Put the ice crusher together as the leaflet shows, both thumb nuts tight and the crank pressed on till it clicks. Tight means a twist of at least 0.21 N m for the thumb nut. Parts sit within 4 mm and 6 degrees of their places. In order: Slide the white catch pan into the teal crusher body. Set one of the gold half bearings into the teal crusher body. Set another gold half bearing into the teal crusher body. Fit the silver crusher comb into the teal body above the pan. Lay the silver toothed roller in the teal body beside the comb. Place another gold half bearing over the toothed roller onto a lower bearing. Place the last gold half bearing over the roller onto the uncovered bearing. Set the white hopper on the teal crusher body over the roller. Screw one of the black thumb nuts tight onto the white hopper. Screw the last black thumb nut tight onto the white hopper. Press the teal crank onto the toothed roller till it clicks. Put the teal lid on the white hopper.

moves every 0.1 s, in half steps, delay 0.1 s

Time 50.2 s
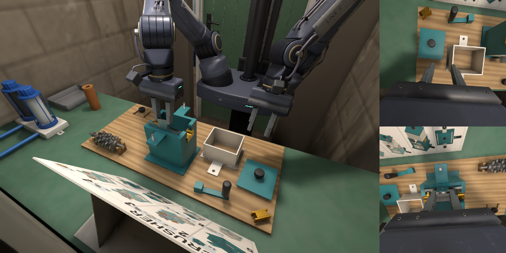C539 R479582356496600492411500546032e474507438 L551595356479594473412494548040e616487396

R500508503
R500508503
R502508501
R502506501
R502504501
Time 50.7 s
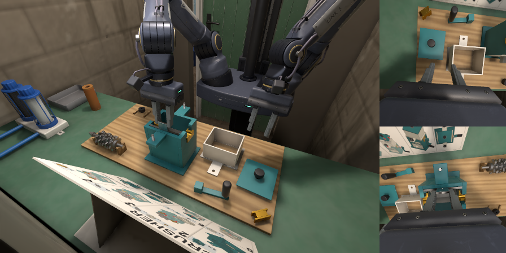C539 R479585356496600491411500546032e473508437 L551595356479594473412494548040e616487396

hold
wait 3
R502498504
hold
hold
hold
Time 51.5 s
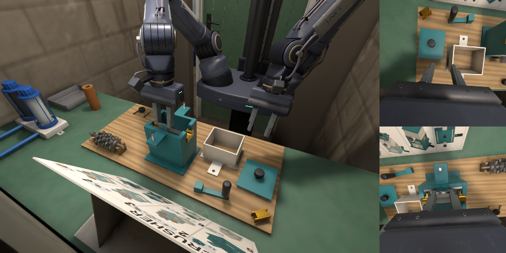C539 R479585356496600491411500546032e473508437 L551595356479594473412494548040e616487396

R500500503500500500516
hold
hold
hold
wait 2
R502498501
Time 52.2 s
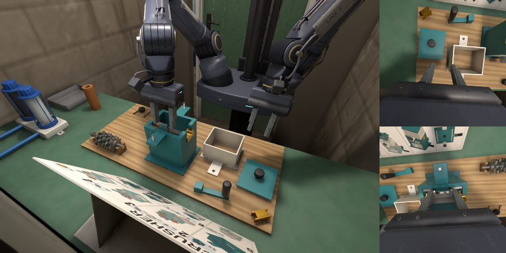C539 R479585356496600491411500546048e473508437 L551595356479594473412494548040e616487396

hold
hold
R502476504500500500540 L498506480498508496529
R502454507500500500540 L495512456498520493500
R496450507498500499540 L493514442497536487500
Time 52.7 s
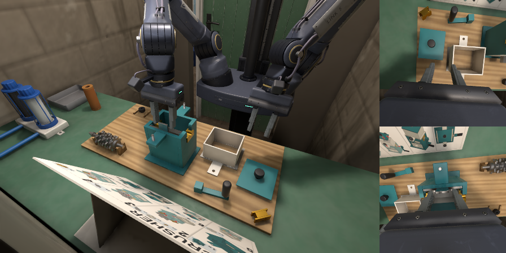C539 R479584357496600492411500546048e473507438 L550595354479594473413495550040e616488395

R487462513497500500540 L495514441495550481500
R468478520496500502540 L495512444494560479500
R448490527493500505536e480494536 L495510444494564479500
R426506535491500505500 L495510446495564481500
R410518542491500505500 L494510448497566479500
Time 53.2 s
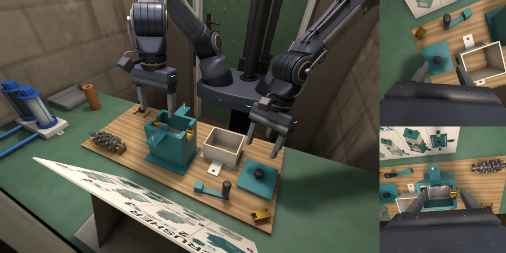C539 R471576361494599488411500546100e471504447 L549599338483596478448510585069e614497380

R396530546489500507500 L495510446498568480500
R396540546488500505500 L495510449498566483500
R395548545488500505500 L497510451497566485500
R397550542489500507500 L497510453497566485500e495550456
R404554537489500507500 L497510453500566484500
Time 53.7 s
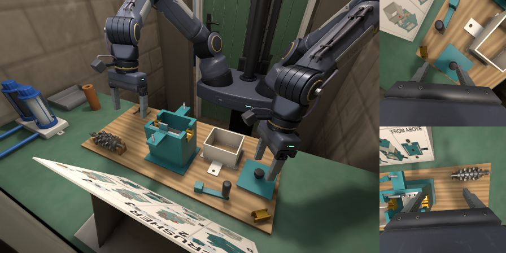C539 R444586372489597478411501546100e463505459 L547602324489598486507515599069e613509368

R415556530491500505500 L496512455502566486500
R428556523491500505500e466534513 L495512456500566487500
R439554517493502505500e468536507 L496514455502568488500
R458546507495500503500 L499514457502566488500
R474538499 L499516460503566490500
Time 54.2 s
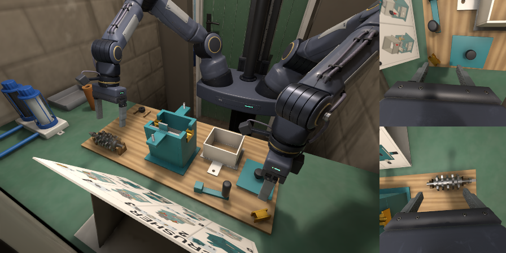C539 R426599378485595471411501546100e457511463 L546605313494599492558510581069e610520361

R490522499499500502500 L498520462504566493500
R499508502 L498522465504562493500
L499522470504556493500
L498522477504546495500
L500526484503534497500
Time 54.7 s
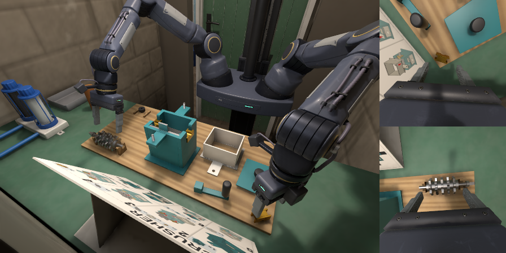C539 R422605378485594470411500546100e455514462 L545610303499600498593502538069e603532355

L502530488501522498500
L499518494500510500500
hold
L502498501
hold
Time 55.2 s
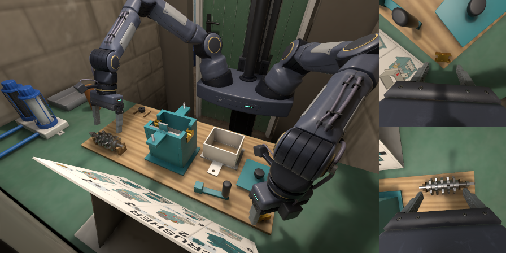C539 R422605378485594470411500546100e455514462 L545616300500600500598500521069e600538353

R501500498 L502498501500500500500
R499510494
R498522493
R496528492
R495528491499500502500
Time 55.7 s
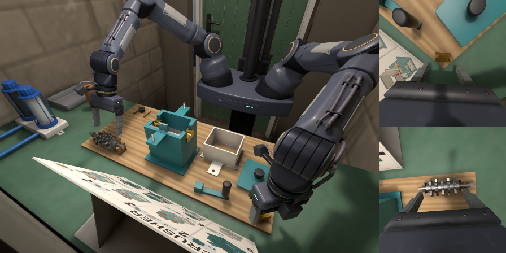C539 R422607377485594470411500546100e454516461 L545616301500600500598500521069e600538353

R496522492
R499516494
R501506498
R502502501
hold
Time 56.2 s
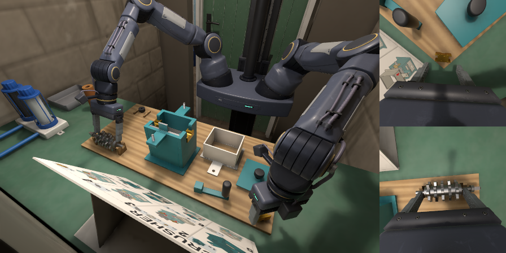C539 R421612375484594469411500546100e453519458 L545616301500600500598500521069e600538353

hold
R502498501500500500460
R502498501500500500460
R502498501500500500460
hold
R502498501500500500460
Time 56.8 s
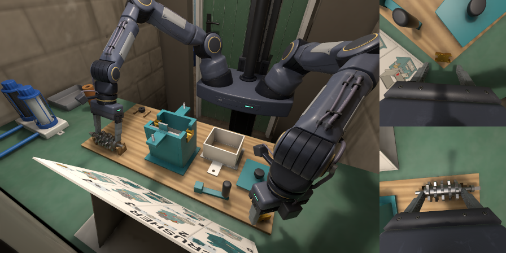C539 R421613375484594469411500546084e453519458 L545616301500600500598500521069e600538353

R502498501500500500460
R502498501500500500490
R502498501500500500490
R502498501500500500490
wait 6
R503496500
hold
hold
R503472500
R504446501
R508428499
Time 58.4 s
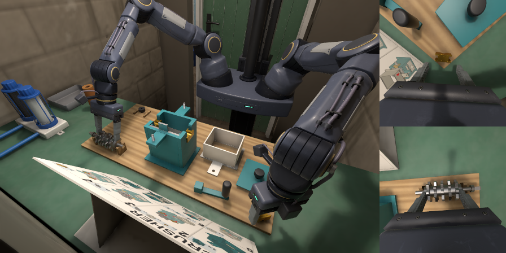C539 R421612375485594470411500546079e453519458 L545616301500600500598500521069e600538353

R520422501
R541420495
R560414490
R578416487e534456510
R588416488
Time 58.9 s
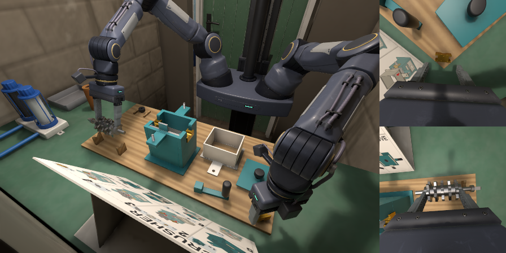C539 R429593373485594470411500546079e460508461 L545616301500600500598500521069e600538353

R595418486
R600424487
R605428484
R607436485
R607446485
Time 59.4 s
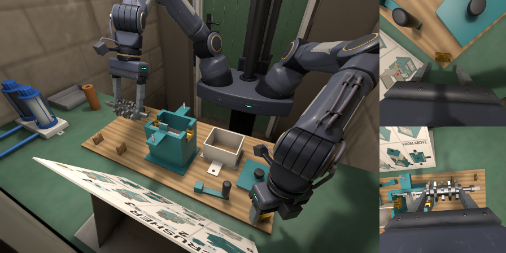C539 R453574370484594470411500546079e470497463 L545616301500600500598500521069e600538353

R607458485
R594476487e518494481
R580496489497500500500
R555518494
R542534496
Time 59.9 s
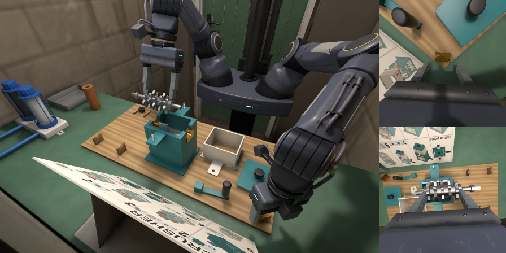C539 R478566366484594470411500546079e477494460 L545616300500600500598500521069e600538353

R521548500
R510560501
R503556503
R503544503
R502520501
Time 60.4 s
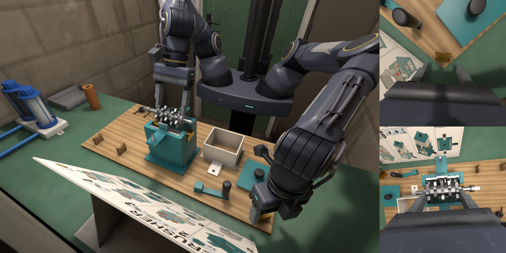C539 R484580365484594469411500546079e477496454 L545616300500600500598500521069e600538353

hold
hold
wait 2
R500496503
R499498504
R499502504
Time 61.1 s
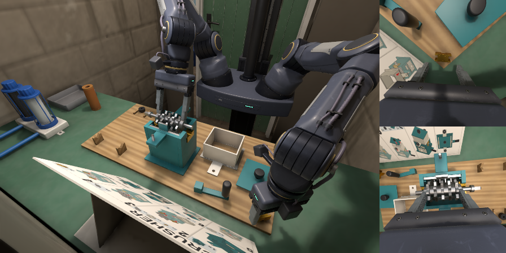C539 R484583365484594469411500546079e476496453 L545616300500600500598500521069e600538353

R500504503
R500506503
R502504501
R502504501
R503504503
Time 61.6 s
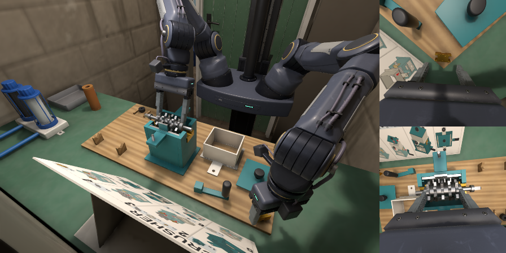C539 R483585365484594469411500546079e476497452 L545616300500600500598500521069e600538353

R502506504
R502506504
R500506503
R502506501
R502506501
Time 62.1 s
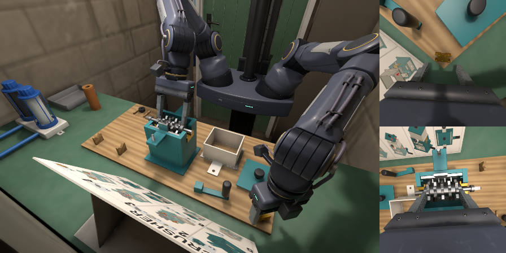C539 R483588365484594469411500546079e476497451 L545616300500600500598500521069e600538353

R500504503
R500504503
hold
hold
R500498503500500500500
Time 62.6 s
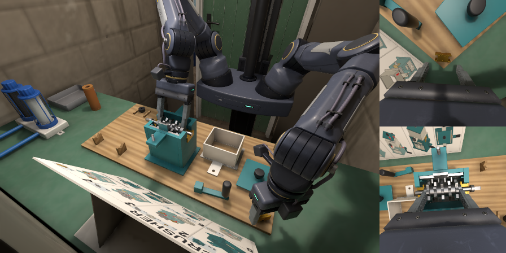C539 R483590365484594469411500546079e476498450 L545616300500600500598500521069e600538353

hold
R500500503500500500510
R500500503500500500506
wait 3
R502500501
hold
hold
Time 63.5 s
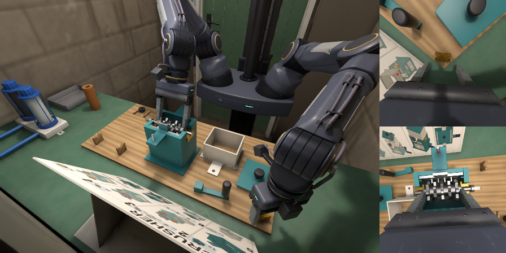C539 R483590365484594469411500546085e476498450 L545616301500600500598500521069e600538353

L502512501500502500500
L500524500
L500532500500502500500
L500530503
L500524503
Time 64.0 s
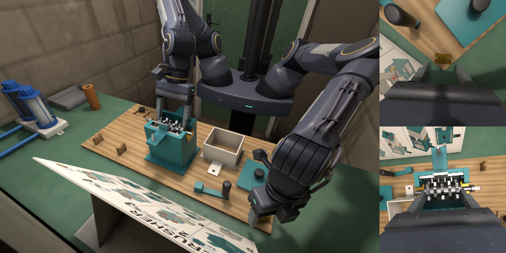C539 R483590365484594469411500546085e476498450 L545620300500600500598500520069e599540353

L500516503
L502508501
hold
hold
hold
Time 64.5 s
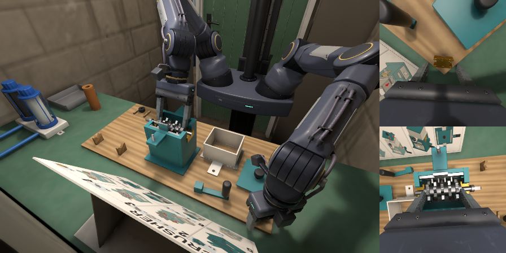C539 R483590365484594469411500546085e476498450 L545624300500600500598500519069e599542352

L500498503500500500460
L500498503500500500460
L502498501500500500460
hold
L502498501500500500460
L500498503500500500460
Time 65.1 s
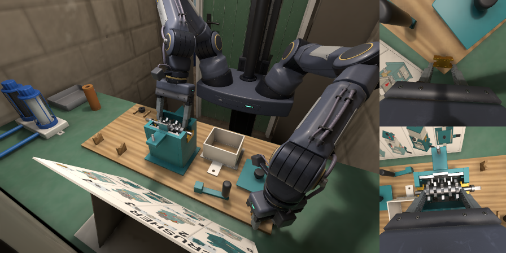C539 R483590365484594469411500546085e476498450 L545624300500600500598500519044e599542352

L500498503500500500490
L500498503500500500490
L500498503500500500490
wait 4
R505472509 L500474503
R507446519e503486531 L498450506e505482504
R508424530501502498500 L487432518497492500500
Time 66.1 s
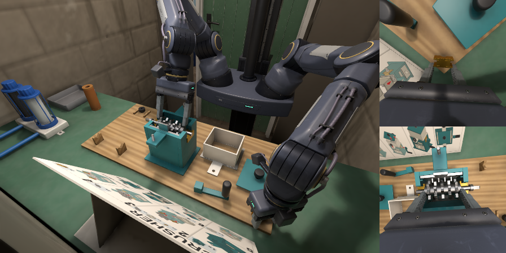C539 R484585366484594469411500546085e476496454 L545620301500600500598500519043e600540353

R505424538504506495500 L476430532499484502500
R500440547505510494500 L459424552500476500500
R494466557506514492500 L448422566500468500500
R489492569509518489500 L437422578500464500500
R483516582512522486500 L434426583500462500500
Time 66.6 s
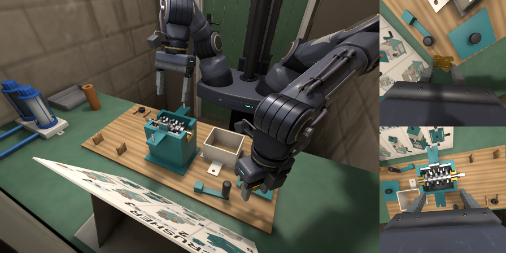C539 R484573377486596474415502553085e479491464 L535603312500600499592500539043e598529357

R478544591514524486500 L431434586502462501500
R476566597514526486500 L430438587502462501500
R474582596514528486500 L429442592500460500500e457472529
R475590589515528489500 L429450592500460500500e454478530
R476596582516526490500 L428458589502460501500
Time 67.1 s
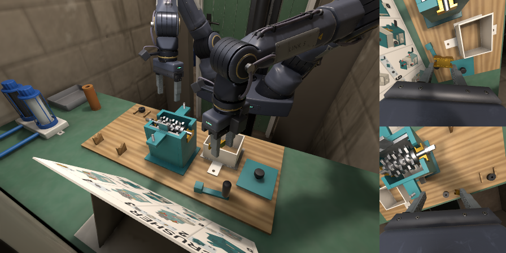C539 R478588401494599488430505572085e480489475 L517587334500600499573501568043e589518365

R478594573515522492500 L434468583502462501500
R482586558511518493500 L442484572502464501500
R488576545508516496500 L454500558500470500500
R493562530505510497500e467526475 L469516540500480500500
R497550519504506498500e470524477 L484524526500490500500
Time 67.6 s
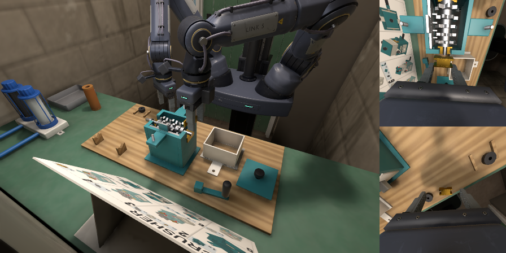C539 R473611416499600499445500583085e474494471 L501582353500600500549500587043e578514373

R499526507 L497518510
L502506504500498503500
hold
hold
hold
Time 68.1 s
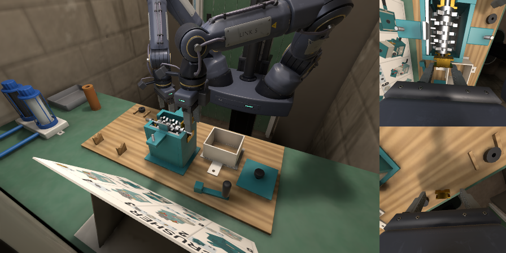C539 R472616418500600500446500584085e470497468 L500586355499600500546501589043e576514373

hold
L503498500
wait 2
L503498500
L503502497500502500500
L503506497
L503508500
L502508501
L502510501
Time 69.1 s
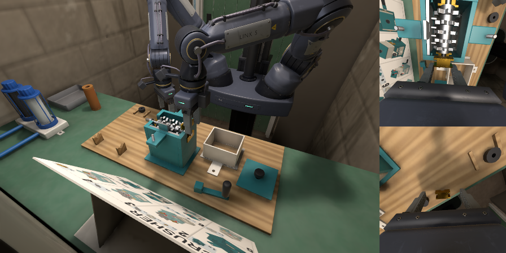C539 R472616418500600500446500584085e470497468 L500587354499600500547501588043e576515373

L503510500
L504510501
L504508501
L503510500
L503510500
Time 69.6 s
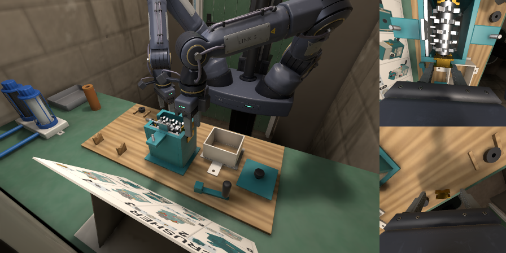C539 R472616418500600500446500584085e470497468 L500590354499600500547501588043e576516372

L503510500
L503510500
L503510500
L503506500
hold
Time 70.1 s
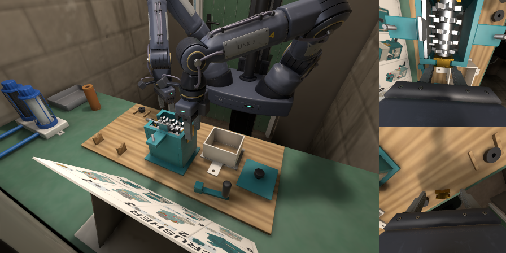C539 R472616418500600500446500584085e470497468 L500593354499600500547501588043e575517372

hold
L503498500500500500500
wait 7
L503498500500500500511
hold
hold
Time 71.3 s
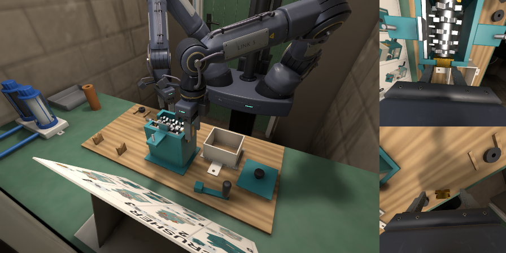C539 R472616418500600500446500584085e470497468 L500593354499600500547500588043e575517372

L503498503
hold
hold
hold
hold
R502500501500500500485 L502496501500500500497
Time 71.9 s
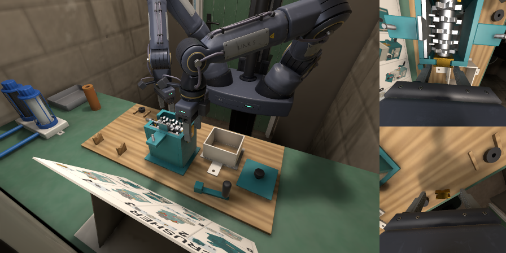C539 R472616418500600500446500584085e470497468 L500593354500600500547500588054e575517372

R502502501 L502478501
R502504501 L503462503500498500500
R502506501 L509458502497492500500
R503508500 L516470503496484502500
R503510500 L527482505495472503500
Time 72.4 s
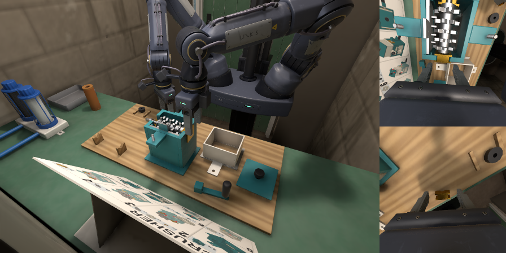C539 R472617418500600500446500584070e469497467 L501587354500600499544501590051e576515373

R503510500 L537490505493460505500
R502510501 L547500506491448508500
R502510501 L556506508491440511500
R502510501 L563512509490436512500
R503510500 L563514509491436514500
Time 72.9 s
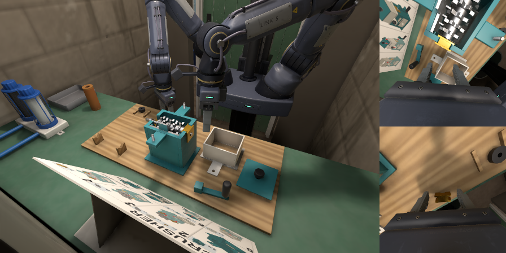C539 R472620417500600500446500584070e468499465 L512586356495599491503509600051e586504377

R503510500 L562520510493436515500
R503508500 L563522509494436516500
R502506501 L563526509494438516500
R502506501 L563528509495438519500e534474528
R502506501 L560530509495438519500e528478526
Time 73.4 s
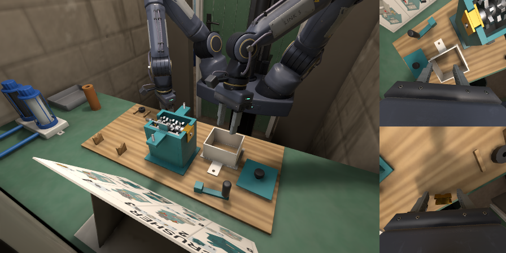C539 R472623417500600500446500584070e467500463 L528592358490597480447512584051e598494386

R502504501 L556532508496442520500
R502504501 L545532506497450519500
R502504501 L539532504497456516500
R502504501 L527532502498468512500
L518530500498480509500
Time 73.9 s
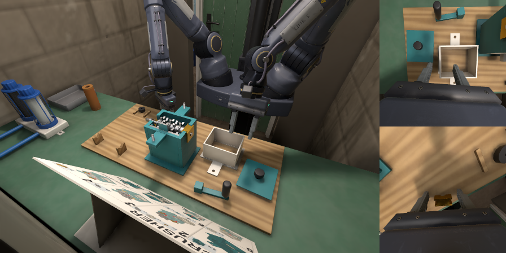C539 R472624417500600500446500584070e466501462 L540601359485594471414503551051e601490392

L510520501499490504500
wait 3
R502500501500500500460
R502500501500500500460
R500498500500500500460
hold
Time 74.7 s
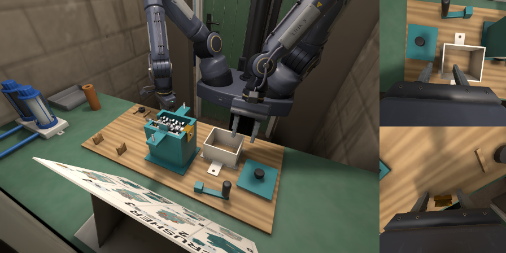C539 R472625417500600500446500584062e466501461 L541604359485594469411501546051e599490392

R502498501500500500460
R503500503500500500460
R503500503500500500490
R502500501500500500490
R502500501500500500490
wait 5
R503476500 L502498501500500500481
R503450497499502502500
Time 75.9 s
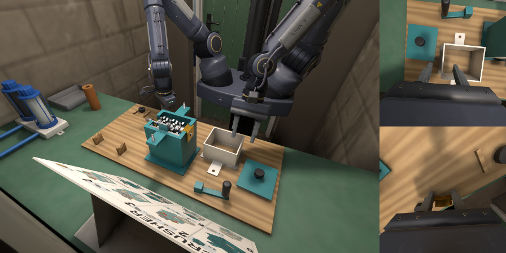C539 R472624417500600501446500584043e467501462 L541604359485594469411501546051e599490392

R500428484499512502500
R496420468500526500500
R492412447501538498500
R491400430500548500500
R490400421500554500500
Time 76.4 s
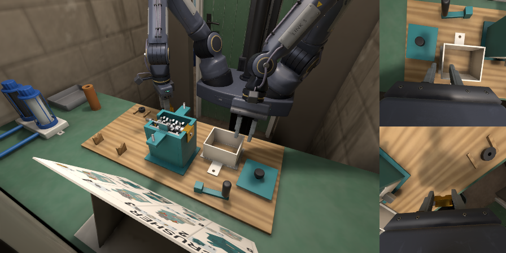C539 R471607411500600500460500592043e473495468 L541604359485594469411501546032e599490392

R490404416500556500500e506500477
R489412410498558499500 L502500501
R489420407497560500500
R489438410499560502500
R490460421499554502500
